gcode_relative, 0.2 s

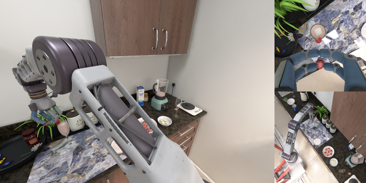R 818 323 258, 0 0 -100, -53 -85 1, 0, tips 19 -9 130, 18 4 130, -18 15 130, -18 -15 130. Base. Camera 231 142 611, 78 -48 -40, -52 -85 0

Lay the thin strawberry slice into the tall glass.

G91 G1 X8.2 Y-3.8 Z0.0
